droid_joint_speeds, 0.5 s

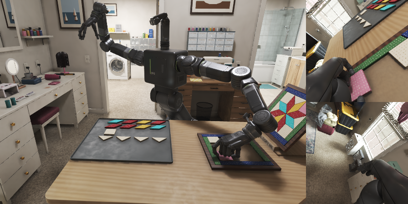R joints 133 69 -68 97 95 -115 29, 342 -392 475, 0 0 -100, 100 0 0, 96, tips 15 -12 123, 21 106 124, 4 106 125, -13 107 122, -28 104 102. L joints 54 86 -77 53 152 -70 -102, 350 628 13, 9 -10 -99, -67 73 -13, 34, tips 15 -14 110, 15 -80 110, 7 -45 64, -10 -42 58, -22 -41 52. Torso joints 293. Base. Camera 1059 851 514, -69 -63 -35, -67 74 1

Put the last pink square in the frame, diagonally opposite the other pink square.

[0.00, 0.00, 0.00, 0.00, 0.00, 0.00, 0.00, 0.00, 0.000, 0.000, 0.000, 0.000, 0.000, 0.000, 0.000, 0.000, 0.000, 0.000, 0.000, 0.000, 0.000, 0.000, 0.000, 0.02, -0.01, 0.01, -0.02, -0.02, -0.02, 0.02, 0.63, -0.001, 0.012, 0.006, -0.001, -0.012, 0.007, 0.000, 0.000, 0.000, 0.000, 0.000, 0.000, 0.000, 0.000, 0.000, 0.000, 0.000, 0.000, 0.000]
